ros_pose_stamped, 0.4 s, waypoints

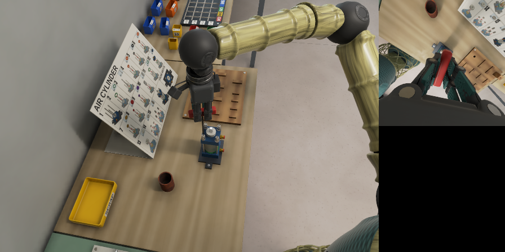R 660 -146 265, 0 0 -100, 63 -77 0, 17. Base. Camera 403 276 921, 33 -46 -83, -86 -51 -7
pose: {position: {x: 0.6604, y: -0.1457, z: 0.2652}, orientation: {x: -0.942, y: -0.337, z: 0.002, w: 0.001}}
gripper: {position: 0.0166}
base: {forward: 0.0000, left: 0.0000, turn_left: 0.000}

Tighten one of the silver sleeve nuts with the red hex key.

pose: {position: {x: 0.6600, y: -0.1448, z: 0.2572}, orientation: {x: -0.939, y: -0.344, z: 0.005, w: 0.003}}
gripper: {position: 0.0000}
base: {forward: 0.0001, left: 0.0000, turn_left: 0.000}
